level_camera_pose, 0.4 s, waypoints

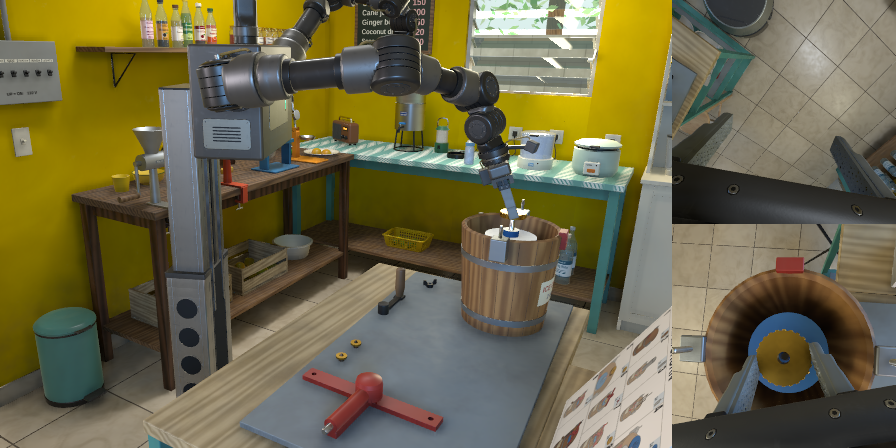R 415 350 1246, 37 93 -8, -22 0 -98, 56. L 221 114 1930, 0 100 0, 12 0 99, 110. Base. Camera 640, 0 30 95, 100 -1 0
R604587562537593492478500402056 L555528733500600500512500599110 B500500500

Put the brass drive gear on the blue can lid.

R604590562537593492478500402046
